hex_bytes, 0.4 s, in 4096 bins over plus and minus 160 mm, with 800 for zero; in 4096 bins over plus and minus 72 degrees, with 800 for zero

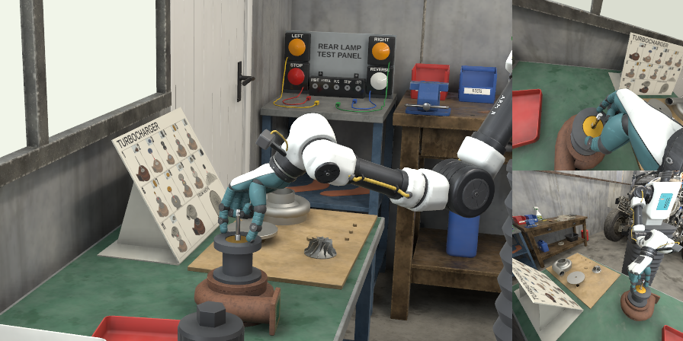R -25 495 1489, -24 94 -25, -72 0 69, 35, tips 15 12 125, 15 80 125, 7 44 72, -10 41 63, -22 40 57. Base. Camera 655, 0 25 97, 100 -2 0

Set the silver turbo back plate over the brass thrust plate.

8078037A48087FF7F4A468008008008008008008008038108017F481280E7F7814800800800
